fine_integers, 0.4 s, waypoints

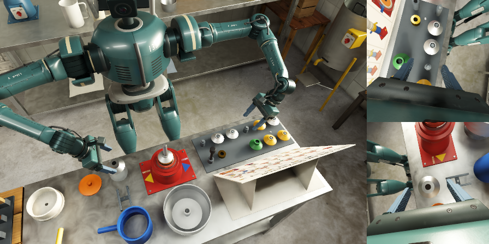R 347 -201 120, 1 50 -87, 100 0 0, 92. L 349 414 92, -1 -49 -87, -100 0 1, 70. Base. Camera 844 -93 926, -57 21 -80, 35 94 1
34725,-20082,12017,-19359,-19288,-5177,9176,34931,41394,9242,19275,-19273,4997,6997,0,0,0

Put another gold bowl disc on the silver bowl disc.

34736,-20076,12010,-19361,-19290,-5171,9176,33919,48688,7053,19256,-19297,4937,6997,-9,1,1
